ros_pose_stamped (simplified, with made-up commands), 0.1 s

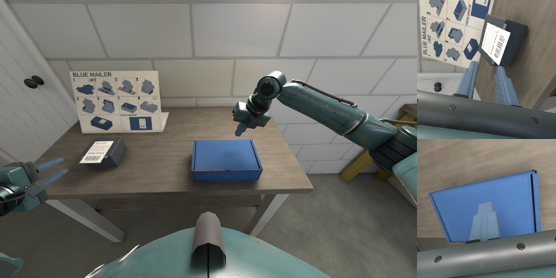R 537 -114 987, 17 27 -95, 3 -96 -27, 0. L 380 449 986, 91 2 -40, -40 -4 -91, 28. Base. Head 0 43. Camera 112 0 1349, 73 0 -68, 0 -100 0
right_pose: {position: {x: 0.5368, y: -0.1142, z: 0.9874}, orientation: {x: -0.987, y: -0.002, z: -0.089, w: 0.136}}
right_gripper: {position: 0.0000}
left_pose: {position: {x: 0.3800, y: 0.4486, z: 0.9859}, orientation: {x: -0.606, y: 0.579, z: -0.388, w: 0.384}}
left_gripper: {position: 0.0280}
base: {forward: 0.0000, left: 0.0000, turn_left: 0.000}
head: {pan: -0.001, tilt: 0.750}

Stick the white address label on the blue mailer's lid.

right_pose: {position: {x: 0.5368, y: -0.1143, z: 0.9874}, orientation: {x: -0.987, y: -0.003, z: -0.089, w: 0.135}}
right_gripper: {position: 0.0003}
left_pose: {position: {x: 0.3860, y: 0.4477, z: 0.9776}, orientation: {x: -0.599, y: 0.574, z: -0.398, w: 0.392}}
base: {forward: 0.0000, left: -0.0001, turn_left: 0.000}
head: {pan: 0.000, tilt: 0.750}
